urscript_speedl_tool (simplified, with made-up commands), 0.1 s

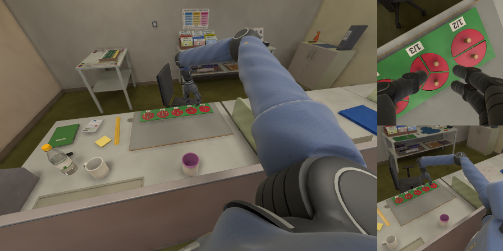R 36 619 957, 19 98 6, 92 -15 -36, 43, tips 0 -34 177, 15 31 178, -15 31 178. Base. Head -34 42. Camera 716, 0 67 74, 100 0 0

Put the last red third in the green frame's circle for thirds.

speedl(in_tool([-0.060, 0.070, -0.138, 0.00, 0.00, 0.00]), a=5)
rq_move(110)
set_thumb([0.000, -0.042, 0.000])
set_index([0.000, 0.045, -0.002])
set_middle([0.000, 0.046, 0.001])
set_base([0.000, 0.000, 0.00])
set_head([0.00, 0.00])
